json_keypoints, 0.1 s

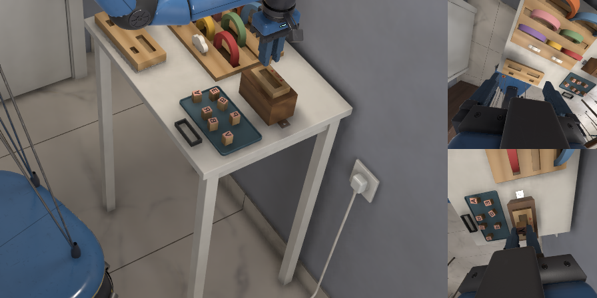R 537 -416 142, 0 0 -100, 97 -24 0, 19. L 530 -41 255, 0 0 -100, 0 -100 0, 94. Base. Camera -508 -1109 1243, 53 39 -75, 68 -73 9
{"right": {"points": [537.1, -415.4, 262.0, 518.5, -410.9, 142.0, 556.1, -420.2, 142.1]}, "left": {"points": [530.2, -41.3, 374.9, 530.2, -98.2, 254.9, 530.2, 15.8, 254.9]}, "base": [0.0, 0.0, 0.000]}

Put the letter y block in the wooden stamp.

{"right": {"points": [539.6, -415.9, 257.6, 530.0, -413.5, 137.6, 549.5, -418.4, 137.7]}, "left": {"points": [530.4, -41.2, 374.9, 530.4, -98.2, 254.9, 530.4, 15.8, 254.9]}, "base": [0.1, 0.0, 0.000]}
